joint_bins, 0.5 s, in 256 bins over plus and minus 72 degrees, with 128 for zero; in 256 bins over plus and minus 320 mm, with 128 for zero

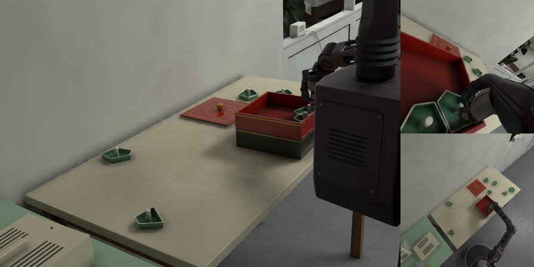R joints 104 75 -121 74 70 -39 44, 530 -540 132, 8 -3 -100, 86 -50 9, 19, tips 13 24 105, 20 55 106, 5 55 105, -8 34 54, -18 32 50. Torso joints 647. Base. Camera -297 708 673, 68 -62 -40, -70 -71 -8

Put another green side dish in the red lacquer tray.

130 129 135 162 109 111 151 59 128 128 128 128 128 128 128 128 128 128 128 128 128 128 128 128 128 128 128
